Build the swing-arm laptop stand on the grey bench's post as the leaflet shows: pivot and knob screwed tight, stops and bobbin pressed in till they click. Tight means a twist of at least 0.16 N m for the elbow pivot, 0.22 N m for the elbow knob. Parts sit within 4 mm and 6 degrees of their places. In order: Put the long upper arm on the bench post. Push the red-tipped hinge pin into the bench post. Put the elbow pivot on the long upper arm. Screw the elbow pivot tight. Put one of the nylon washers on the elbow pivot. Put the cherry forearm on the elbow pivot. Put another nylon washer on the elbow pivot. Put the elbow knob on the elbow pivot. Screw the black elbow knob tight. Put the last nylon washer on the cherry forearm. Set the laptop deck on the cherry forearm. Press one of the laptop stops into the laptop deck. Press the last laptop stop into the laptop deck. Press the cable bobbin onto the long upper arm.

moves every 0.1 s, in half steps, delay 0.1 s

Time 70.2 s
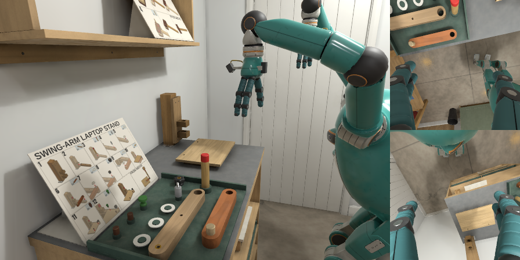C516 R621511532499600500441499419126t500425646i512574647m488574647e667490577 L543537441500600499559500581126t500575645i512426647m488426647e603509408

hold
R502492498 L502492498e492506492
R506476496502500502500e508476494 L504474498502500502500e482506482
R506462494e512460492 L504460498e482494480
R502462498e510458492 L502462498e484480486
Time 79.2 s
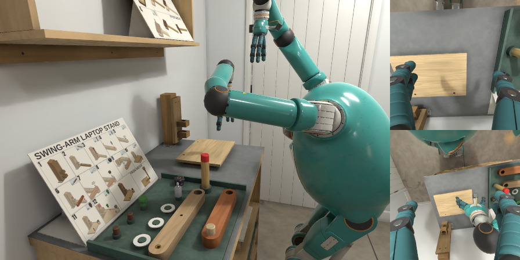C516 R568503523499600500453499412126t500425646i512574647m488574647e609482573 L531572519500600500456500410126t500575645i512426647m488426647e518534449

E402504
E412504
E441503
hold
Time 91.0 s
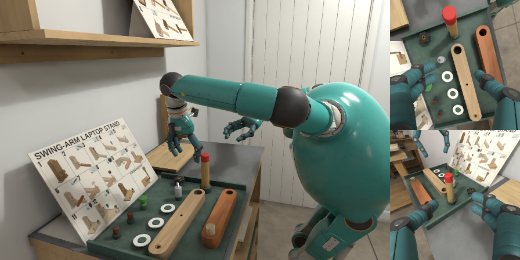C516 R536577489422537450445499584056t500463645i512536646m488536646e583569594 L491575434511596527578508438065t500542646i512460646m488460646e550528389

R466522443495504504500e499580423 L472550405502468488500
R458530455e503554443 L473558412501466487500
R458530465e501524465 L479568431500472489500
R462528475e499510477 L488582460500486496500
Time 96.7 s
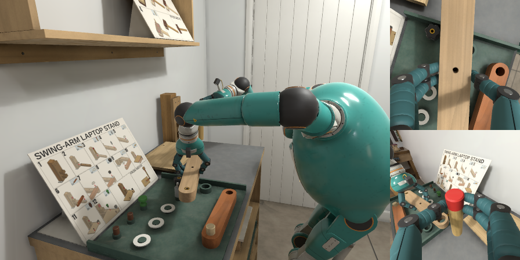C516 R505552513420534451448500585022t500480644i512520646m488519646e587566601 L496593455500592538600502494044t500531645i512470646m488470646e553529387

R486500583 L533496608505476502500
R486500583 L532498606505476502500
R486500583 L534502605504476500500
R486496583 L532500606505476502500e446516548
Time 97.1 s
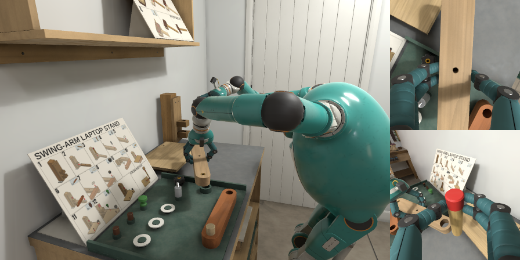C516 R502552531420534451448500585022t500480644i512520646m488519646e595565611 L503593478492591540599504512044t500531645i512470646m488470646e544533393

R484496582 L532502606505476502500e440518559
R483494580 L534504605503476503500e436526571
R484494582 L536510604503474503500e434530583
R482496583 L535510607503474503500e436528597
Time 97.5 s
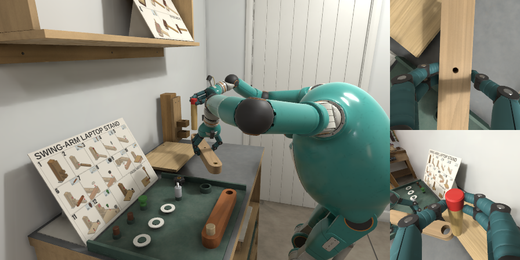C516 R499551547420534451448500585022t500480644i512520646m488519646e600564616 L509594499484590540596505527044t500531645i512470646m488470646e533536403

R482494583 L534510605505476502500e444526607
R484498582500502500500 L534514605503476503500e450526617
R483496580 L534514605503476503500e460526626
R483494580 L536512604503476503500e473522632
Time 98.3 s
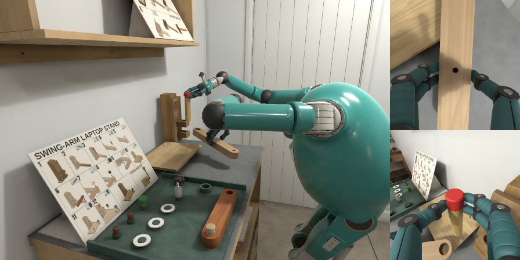C516 R491550585419534451448500586022t500480644i512520646m488519646e605562620 L524602548466588533578507562044t500531645i512470646m488470646e517548463

R484500550 L517506564503482501500e518508581
R484506541 L512506556504480498500e520508570
R483508537 L508502553504478498500e521508563
R483504533 L508500551504478500500e524504559
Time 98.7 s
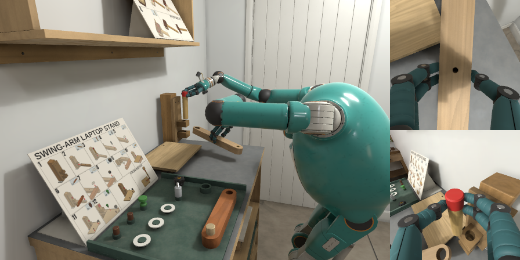C516 R487550597419534451448500586022t500480644i512520646m488519646e602561618 L526604562461587529568506573044t500531645i512470646m488470646e521550479

R486510525 L507504543504482500500
R492504516 L505500533504488498500
R497500508 L503498518502494499500
R499498503
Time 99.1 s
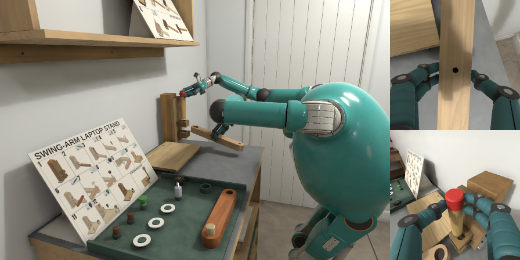C516 R485551601419534451448500586022t500480644i512520646m488519646e600560616 L527604570458587526559504580044t500531645i512470646m488470646e524551486

hold
hold
hold
R500502500 L500498500
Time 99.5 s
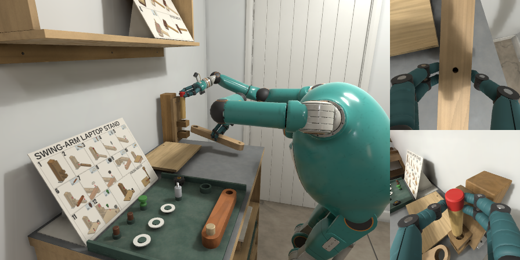C516 R484551602419534452449500586022t500480644i512520646m488519646e599560616 L527604571458587526559504581044t500531645i512470646m488470646e525551487

L496498502
R498504501 L494500502
R499504503501500497500 L493500503
R501504502 L493500503
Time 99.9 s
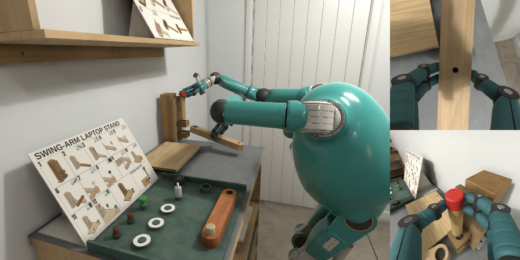C516 R484552602419534452449500586022t500480644i512520646m488519646e599560616 L526604571458587526559504581044t500531645i512470646m488470646e525551487

R500502500 L493500503
R498506501 L493502505
R499506503502500499500 L491500506502500499500
R499504503 L491500504
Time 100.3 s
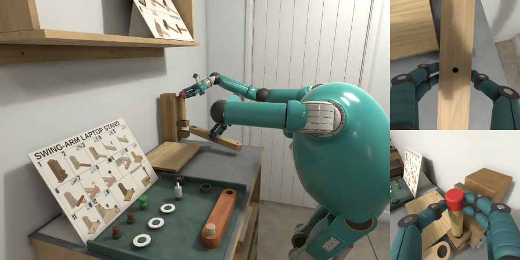C516 R484553602420535452449500586022t500480644i512520646m488519646e599560615 L524605573458587526559504581044t500531645i512470646m488470646e525552487

R498502501 L490500502
R500504500 L494500502
R500502500 L496500502
R500502500
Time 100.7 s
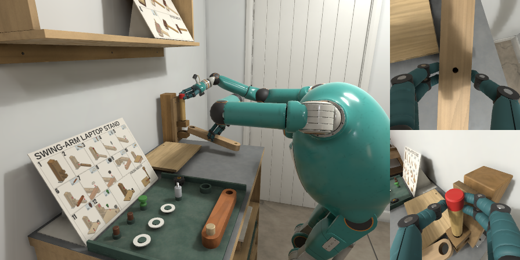C516 R484554603420536452449500586022t500480644i512520646m488519646e599560615 L523606573458587527559503581044t500531645i512470646m488470646e525553487

L500500500
R500502500 L500502500
R500504500 L502504499
L502502499
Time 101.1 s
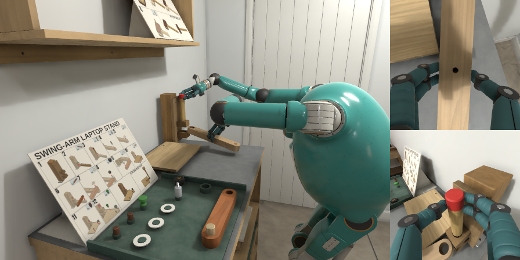C516 R484555603420536452449500586022t500480644i512520646m488519646e599560615 L522606573458587527559503581044t500531645i512470646m488470646e525553487

R502502499
L498496501499500498500
R500502500 L498492501498500494500
R500502500 L496488502498500494500
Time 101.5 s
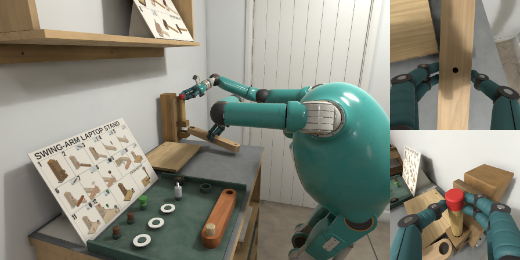C516 R484555603420536452449500586022t500480644i512520646m488519646e599561615 L522606573460588526559503581044t500531645i512470646m488470646e525553487

R500502500 L496488502498500494500
R500502500 L496488502497500493500
R500504500 L496486502497500493500
R502506499 L496486502498500494500
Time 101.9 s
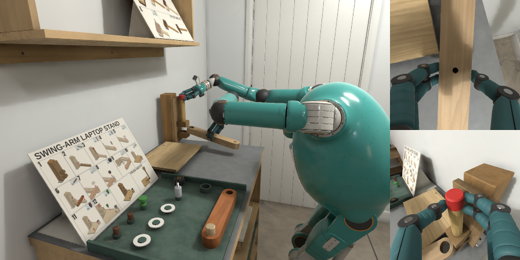C516 R483556603420536452449500586022t500480644i512520646m488519646e599561615 L521604574464590524559501581044t500531645i512470646m488470646e525552488

R502504499 L496488502498500494500
R500502500 L495488504498498494500
R500502500 L494488507498498494500
R500504500 L494490507498496494500
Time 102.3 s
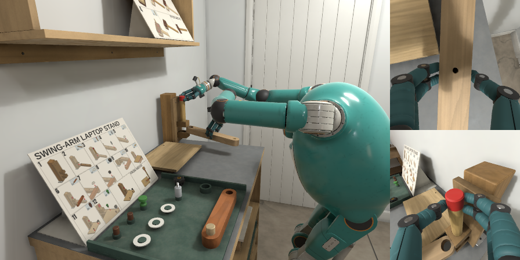C516 R484557603420536452449500586022t500480644i512520646m488519646e599562615 L521602575468592523558500581044t500531645i512470646m488470646e526551489

R500504500 L494492507498496496500
R500504500 L494494507498496496500
R500504500t500525489i500476490 L495494509498496496500
R502504499 L495494509499494498500
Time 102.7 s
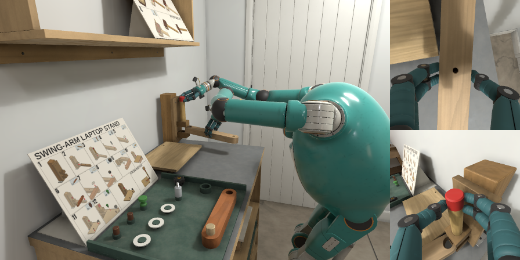C516 R484558603420536452449500586022t500480644i512520646m488519646e599562615 L519600576470593521556499583044t500531645i512470646m488470646e527550491

L495494509499494498500
R500502500 L497494510499494498500
R500502500 L497494510500494500500
R500504500 L496496510500494500500
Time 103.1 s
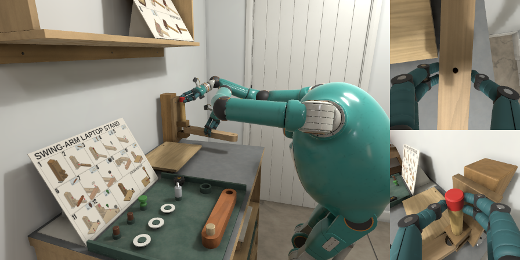C516 R484559603420536452449500586022t500480644i512520646m488519646e599563615 L518600578470594519552499586044t500531645i512470646m488470646e529550494

R500504500 L496498510500494500500
R500504500 L497496510500494500500
L496496510500494500500
R502502499 L496496510500494500500
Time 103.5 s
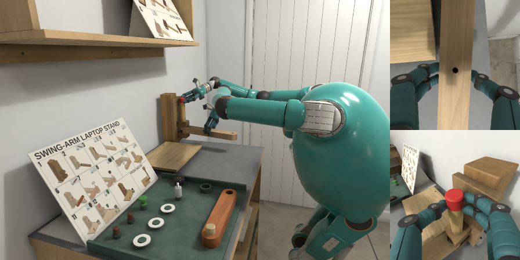C516 R484559603420536452449500586022t500480644i512520646m488519646e599563615 L517599581470594517548499588044t500531645i512470646m488470646e531549497

R502504499 L496498510500494500500
L496498510500494500500e510492513
R500502500 L497496510500494500500e510490513
L496496510500494500500
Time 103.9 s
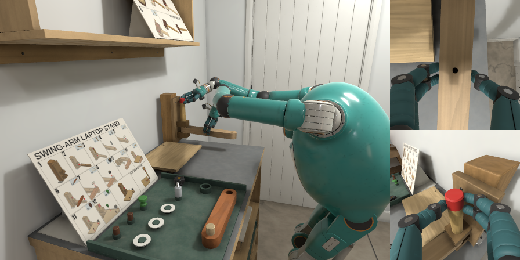C516 R484560603420536452449499586022t500480644i512520646m488519646e600564615 L516599583469594516544499590044t500531645i512470646m488470646e533548500

R500502500 L496498510499494498500
L497496510499494498500
R500502500 L497496510500494500500
R500504500 L499498507
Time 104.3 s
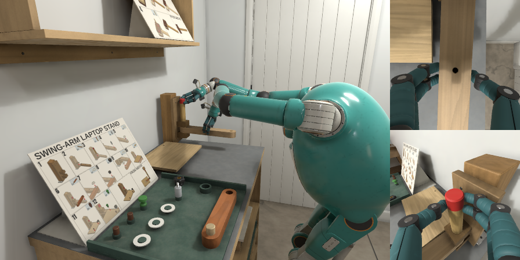C516 R484561603420536452449500586022t500480644i512520646m488519646e600564615 L515599585469594514539499592044t500531645i512470646m488470646e535548503

R500508500 L499498503500498500500
R501510497
R501510497
R500510500
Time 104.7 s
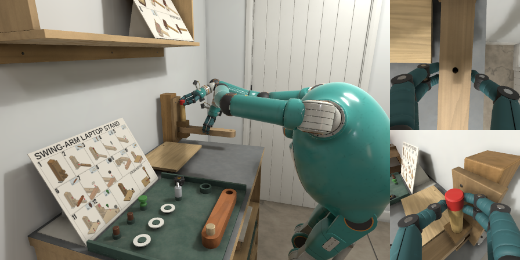C516 R484563603420536452449500586022t500480644i512520646m488519646e600565615 L515599586469594514539499592044t500531645i512470646m488470646e536548504

R500512500
R500512500
R502510499
R502510499
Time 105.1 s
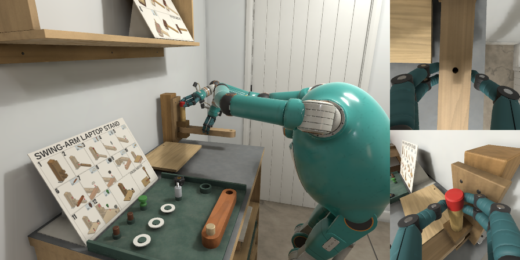C516 R484565603420536452449500586022t500480644i512520646m488519646e600567615 L515599586469594514539499592044t500531645i512470646m488470646e536548504

R500510500
R500510500
R500510500
R501512497
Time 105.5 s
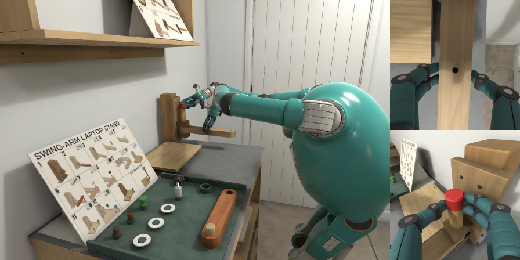C516 R484568603420536452449499586022t500480644i512520646m488519646e600568615 L515599585469594514539499592044t500531645i512470646m488470646e536548504

R502512499
R500512500
R500510500
R500510500
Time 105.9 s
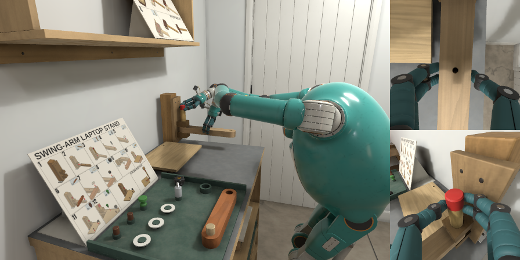C516 R484571603420536452449500586022t500480644i512520646m488519646e601570615 L515599585469594514539499592044t500531645i512470646m488470646e536548504

R500510500
R500510500
R502510499
R502510499
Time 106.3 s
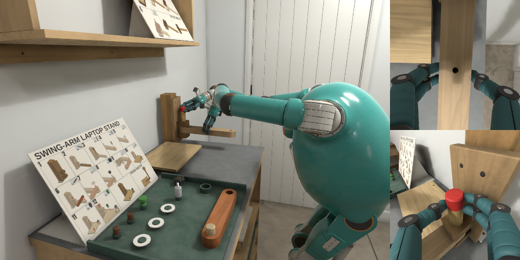C516 R484573603420536452449500586022t500480644i512520646m488519646e601571615 L515599585469594514539499592044t500531645i512470646m488470646e536548504

R500512500
R499512498
R500510500
R502508499
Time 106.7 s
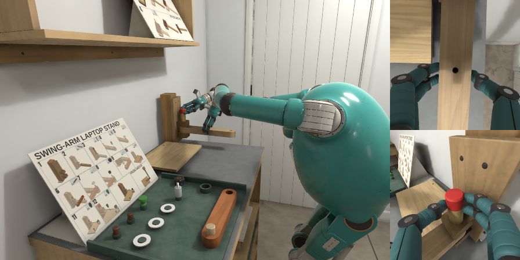C516 R484575603420536452449500586022t500480644i512520646m488519646e601573614 L515599585469594514539499592044t500531645i512470646m488470646e536548504

R502510499
R500510500
R499510498
hold
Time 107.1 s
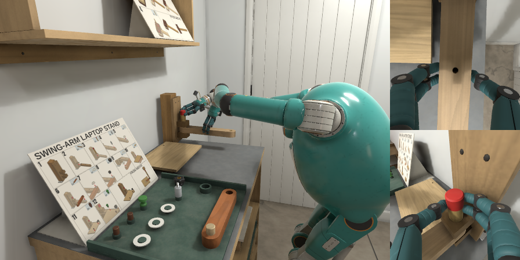C516 R484577603420535452449499586022t500480644i512520646m488519646e601574614 L515599585469594514539499592044t500531645i512470646m488470646e536548504

R502506499
hold
hold
R500500500500500500500
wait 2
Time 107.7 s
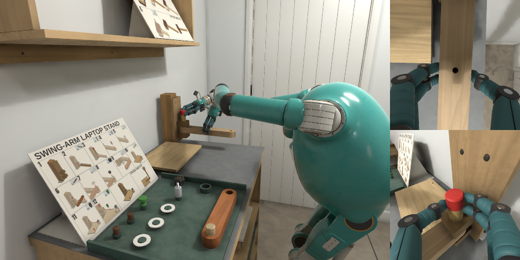C516 R484577603419535452449499586022t500480644i512520646m488519646e602574614 L515599585469594514539499592044t500531645i512470646m488470646e536548504

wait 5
Rt500523490i500478490m500482493 L500500500t500474491i500522493m500521494
R500502500t500511496i500490496m500491497 Lt500488497i500510498m500510498
R500506500501500497500t500499500i500501500m500501500 Lt500501500i500499500m500499500
Rt500498500i500502500m500502500 Lt500502500i500498500m500498500
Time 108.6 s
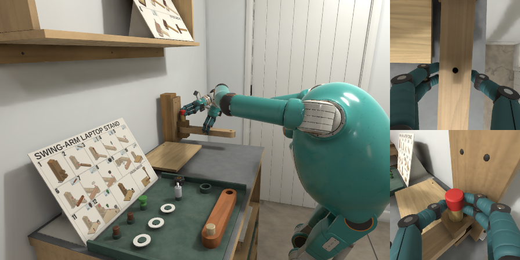C516 R484577603419535452449499586024t500479645i512520646m488520646e601574614 L515599585469594514539499592045t500531645i512469646m488469646e536548504

Rt500497500i500503500m500503500 Lt500502500i500497500m500497500
Rt500497500i500503500m500503500 Lt500503500i500497500m500497500
Rt500497500i500503500m500503500 Lt500506500i500495500m500495500
Ri500503500m500503500
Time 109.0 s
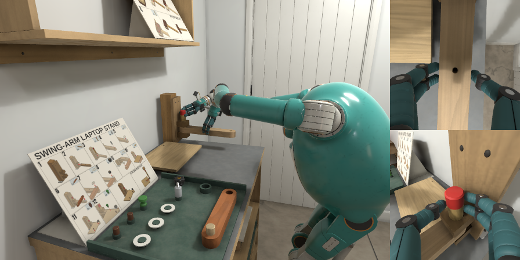C516 R484578603420536452449500586031t500476645i512524646m488523646e601574614 L515599586469594514539499592052t500535645i512466646m488466646e536548504

hold
R500500500
R500500500i500502500
R500500500500498500500i500503500 L500500500500498500500
R500500500500496500500 L500500500500496500500
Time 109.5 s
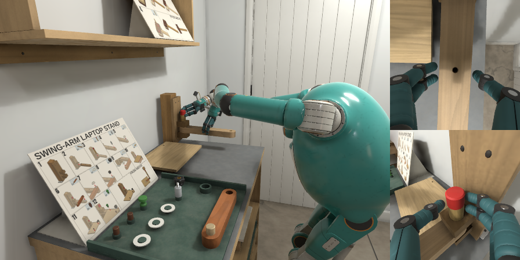C516 R484578603420536452449499586034t500474645i512525646m488526646e602574614 L515599585469594514539499592059t500539645i512463646m488463646e536548504

hold
R498500501500502500500 L500500500500502500500
L500500500500504500500
Ri500503501
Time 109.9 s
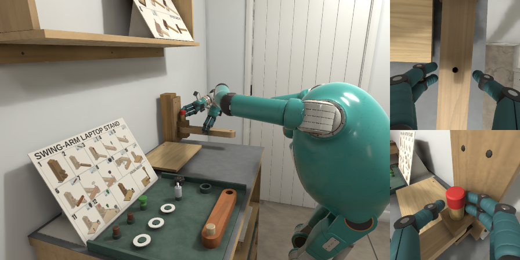C516 R484578603420536452448499586034t500474645i512526646m488526646e601574614 L515599585469594514538499592060t500539645i512462646m488463646e536548504

hold
R500500500
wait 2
R501498502 L500492500
R506496504 L500478500
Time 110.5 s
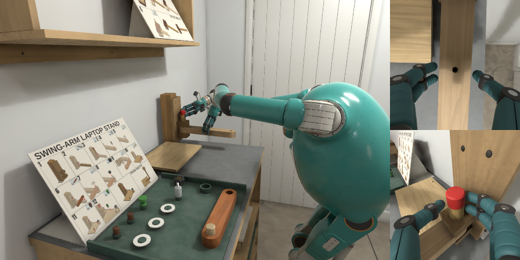C516 R484578603420536452448499586035t500474645i512526647m488526646e602574614 L515599585469594514538499592060t500539645i512462646m488463646e536548504

R515492509 L499460498
R520492513i500501500 L498448496
R526488515t500499500i500499499 L495448478499506498500
R531486518i500498500 L490458450498512496500
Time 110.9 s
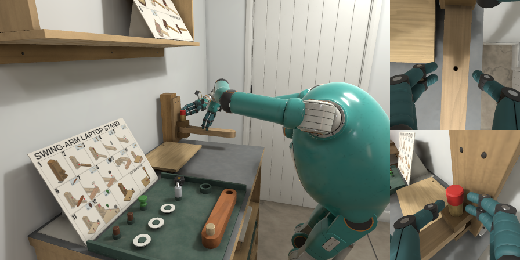C516 R487577604420536452448499586036t500474645i512528647m488526646e604574616 L515591585469594514538499592060t500539645i512462646m488462646e536544503

R533488517t500499501 L484476422498518494500e446490420
R534488514t500497500i500501500m500503500 L481490404495522493500e441498403
R536490515498496501500t500489501i500510500m500511501 L480498398495524493500e448504398
R541498516497492503500t500483500i500516500m500517500 L481502395495524493500
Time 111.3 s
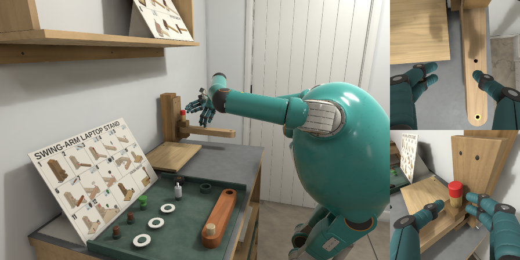C516 R495574609420536452448499586039t500472645i512527647m488527646e612575621 L512585567475595516552499586060t500539645i512462646m488462646e523542482

R548494513498488505500m500514500 L479496396495524493500
R557506512497484503500 L479504394493524492500
R560506510497482503500 L477502395493526492500
R562508509495480504500 L476502398493526492500t500498500i500501500m500501500
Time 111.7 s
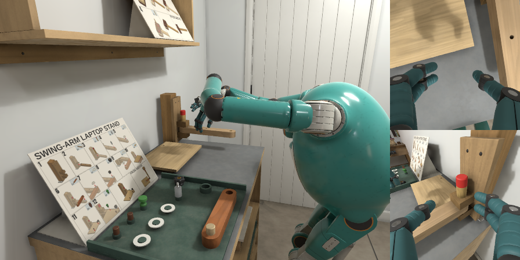C516 R506574611424533444440499580068t500456645i512542647m488542647e620578624 L508585544482597517567499574060t500539645i512462646m488462646e517544459

R564508509495480504500 L475504396493524494500t500495500i500505500m500505500e496498405
R563506511495480504500 L473506397493524494500e502496404
R564506509495480504500 L471506397493524494500t500495500i500505500m500505500e508498408
R562506505495480504500 L469508398491524495500t500496500i500505500m500505500
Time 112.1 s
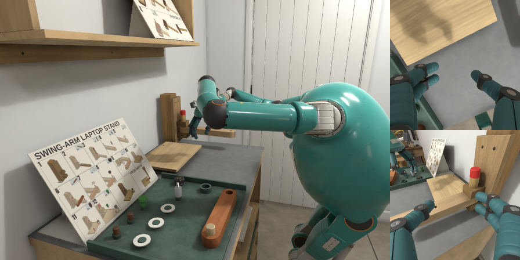C516 R519575613431530434431500572070t500456645i512542647m488543647e625581626 L504586524489598516578499562053t500535645i512466646m488466646e517544443

R563508500495480504500 L468510401491524495500t500496500i500505500m500505500
R561508497495480504500 L466512401492524497500t500499500i500501500m500501500
R562508492495478504500e530506505 L466514400492526497500t500492499i500506499m500506499
R562508488494478502500 L464514400492526497500t500500501i500501500m500500501
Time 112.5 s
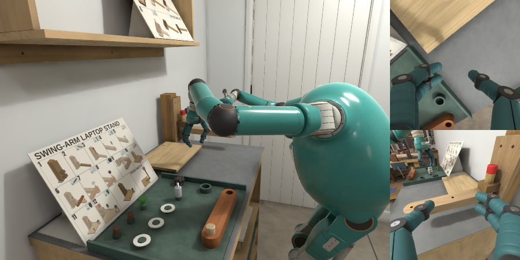C516 R533577613441525424421499561070t500456645i512542647m488543647e632584627 L497588501494599512588500547044t500531645i512470646m488470646e521544425

R560510484494480502500 L465514402492524497500t500494499i500505499m500505499
R559510480494480502500 L464514400492524497500t500502501i500499501m500499501
R554510478494480502500 L464514400490524497500m500499500
R549508476496482502500 L465514402491524499500
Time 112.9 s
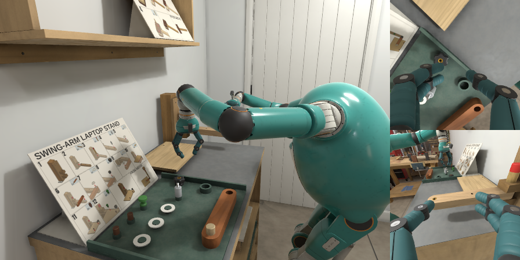C516 R548579609454520413412500547070t500456645i512542647m488543647e640587628 L489591476499600507596499527038t500528645i512473646m488473646e528543409

R540508477496484502500 L467514408493524499500t500501500i500499500e526484463
R531504481496488502500 L471512417493522499500
R523504487496492502500 L476510436494516500500
R514504492498494501500 L485510458496510500500
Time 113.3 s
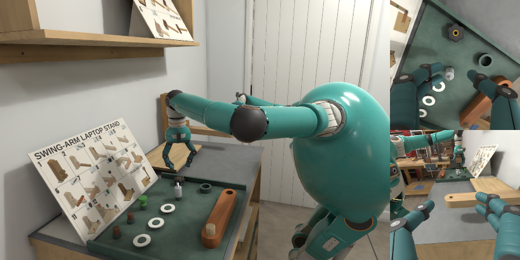C516 R556580604462518409408500538070t500456645i512542647m488543647e643589627 L483593459500600503599500512041t500530645i512472647m488472647e532541403

R507500495 L494502479
hold
R500502500
hold
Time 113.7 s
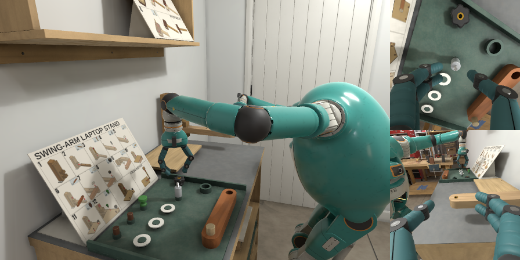C516 R558580603465517408407499536070t500456645i512542647m488543647e644590627 L481594453500600501600500508041t500530645i512472647m488471647e534540401

L498500501t500498500i500502500m500502500
L499508498
L504518494t500499500i500501500m500501500
L506534489498500501500t500497500i500502500m500502500
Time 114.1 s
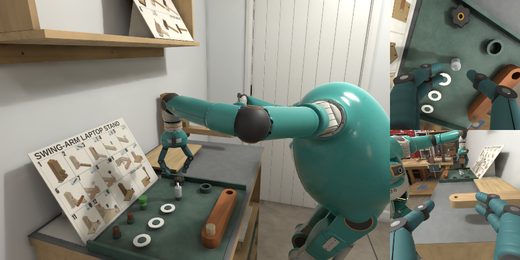C516 R558580603465517408407500536070t500456645i512542647m488543647e644590627 L481595453500600501600500508038t500528645i512473647m488473646e534541401

L506548487t500499500i500501500m500501500
L504552490t500497499i500503499m500503499
L502548495t500500501i500501500m500501500
L501540497t500500501
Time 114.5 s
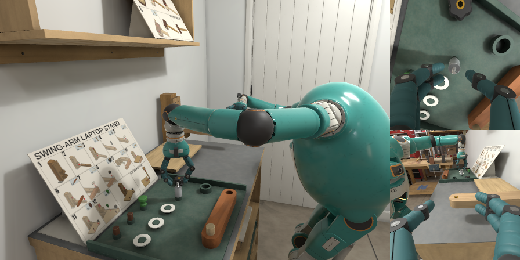C516 R558580603465517408407500536070t500456645i512542647m488543647e644590627 L482605450500600500600500508034t500526645i512475646m488475646e535543399

L500532500t500501500
L500520500
hold
hold
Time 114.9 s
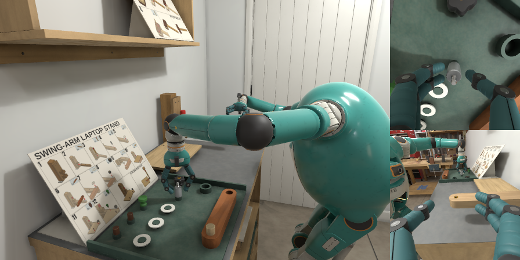C516 R558580603465517408407500536070t500456645i512542647m488543647e644590627 L482611450500600500600500508035t500527645i512475647m488475646e535545399

Lt500494500i500506500m500505500
Lt500489500i500512500m500512500
Lt500489500i500512500m500512500
Lt500495500i500504500m500505500
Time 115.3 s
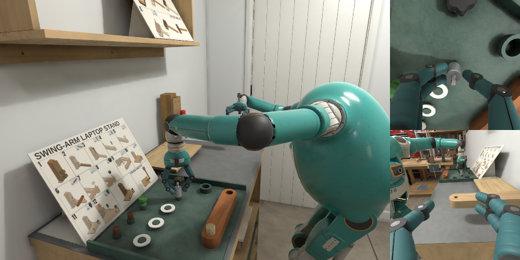C516 R558580603465517408407500536070t500456645i512542647m488543647e644590627 L482611450500600500600500508018t500518646i512483647m488483647e535545399

Lt500497499i500502499m500501499
Lt500493496i500505497m500504497
Lt500489495i500509496m500507497
hold
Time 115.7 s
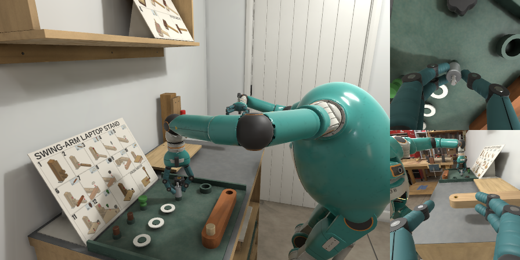C516 R558580603465517408407500536070t500456645i512542647m488543647e644590627 L482611450500600500600500508017t500517645i512484646m488483646e535545399

Lt500489496i500509497m500508497
hold
Li500510497m500509497
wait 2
L500486500t500489496
